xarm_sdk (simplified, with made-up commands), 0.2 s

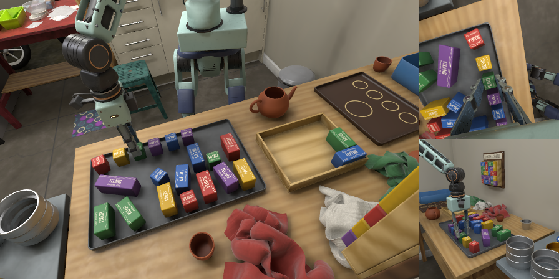R 564 -198 862, 1 0 -100, -94 -33 -1, 34. Camera 982 67 1352, -65 -7 -75, -2 100 -8
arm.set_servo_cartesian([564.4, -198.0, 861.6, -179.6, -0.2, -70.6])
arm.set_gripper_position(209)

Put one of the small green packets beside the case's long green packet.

arm.set_servo_cartesian([564.5, -197.0, 883.6, -179.6, -0.3, -70.6])
arm.set_gripper_position(186)
